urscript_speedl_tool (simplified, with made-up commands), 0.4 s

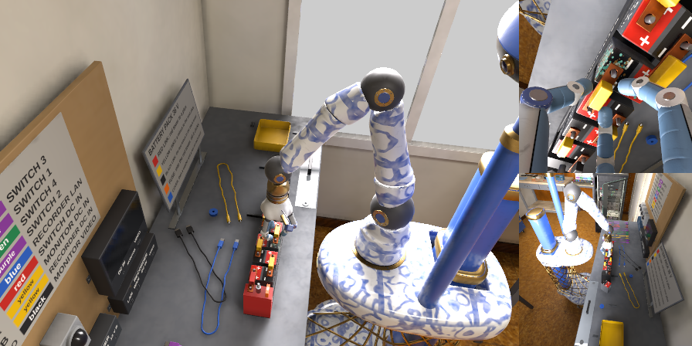R 66 950 779, 1 100 0, -99 1 17, 34, tips 0 -25 147, 21 12 147, -22 13 147. Base. Camera 1075, 1 67 74, 100 -2 0

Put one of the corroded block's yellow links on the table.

speedl(in_tool([0.000, 0.000, 0.000, 0.00, 0.00, 0.00]), a=5)
rq_move(211)
set_thumb([0.000, 0.012, 0.000])
set_index([-0.010, -0.008, -0.001])
set_middle([0.013, -0.008, 0.000])
set_base([0.000, 0.000, 0.000])
